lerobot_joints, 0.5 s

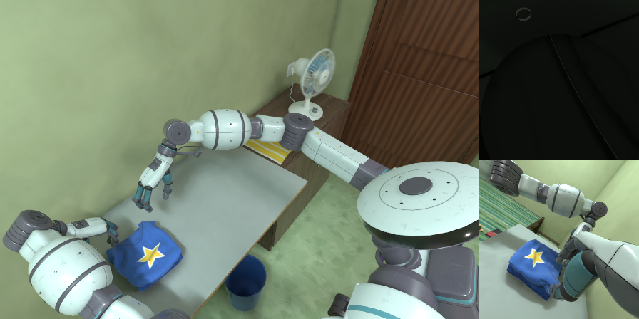R joints 130 17 -80 70 -64 62 144, 848 156 191, 1 18 -98, 9 98 18, 56, tips 21 20 153, 30 96 155, 6 96 154. L joints 120 34 -56 41 101 -105 -84, 908 363 118, 0 1 -100, 10 99 1, 46, tips 22 -25 153, 30 -91 154, 6 -91 154. Torso joints 287. Camera 267 518 970, 40 -61 -69, -84 -54 0
{"right_j1.pos": 129.6, "right_j2.pos": 17.3, "right_j3.pos": -80.1, "right_j4.pos": 69.5, "right_j5.pos": -63.9, "right_j6.pos": 61.8, "right_j7.pos": 143.6, "right_grip.pos": 47, "right_thumb_x.pos": 21.1, "right_thumb_y.pos": 19.9, "right_thumb_z.pos": 153.0, "right_index_x.pos": 29.9, "right_index_y.pos": 95.8, "right_index_z.pos": 154.6, "right_middle_x.pos": 5.6, "right_middle_y.pos": 96.0, "right_middle_z.pos": 154.2, "left_j1.pos": 119.7, "left_j2.pos": 34.0, "left_j3.pos": -56.0, "left_j4.pos": 41.1, "left_j5.pos": 100.8, "left_j6.pos": -104.9, "left_j7.pos": -83.7, "left_grip.pos": 38, "left_thumb_x.pos": 21.7, "left_thumb_y.pos": -24.8, "left_thumb_z.pos": 153.0, "left_index_x.pos": 29.8, "left_index_y.pos": -90.7, "left_index_z.pos": 154.4, "left_middle_x.pos": 5.7, "left_middle_y.pos": -90.9, "left_middle_z.pos": 154.4, "t1.pos": 287.1}

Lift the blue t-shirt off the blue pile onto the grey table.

{"right_j1.pos": 129.5, "right_j2.pos": 17.3, "right_j3.pos": -80.1, "right_j4.pos": 69.5, "right_j5.pos": -63.9, "right_j6.pos": 61.8, "right_j7.pos": 143.6, "right_grip.pos": 47, "right_thumb_x.pos": 21.0, "right_thumb_y.pos": 20.1, "right_thumb_z.pos": 153.0, "right_index_x.pos": 29.9, "right_index_y.pos": 96.0, "right_index_z.pos": 154.6, "right_middle_x.pos": 5.6, "right_middle_y.pos": 96.2, "right_middle_z.pos": 154.3, "left_j1.pos": 118.6, "left_j2.pos": 34.2, "left_j3.pos": -55.7, "left_j4.pos": 41.5, "left_j5.pos": 100.6, "left_j6.pos": -104.3, "left_j7.pos": -84.0, "left_grip.pos": 38, "left_thumb_x.pos": 21.7, "left_thumb_y.pos": -25.0, "left_thumb_z.pos": 153.0, "left_index_x.pos": 29.5, "left_index_y.pos": -90.9, "left_index_z.pos": 154.1, "left_middle_x.pos": 5.7, "left_middle_y.pos": -90.9, "left_middle_z.pos": 154.4, "t1.pos": 287.1}
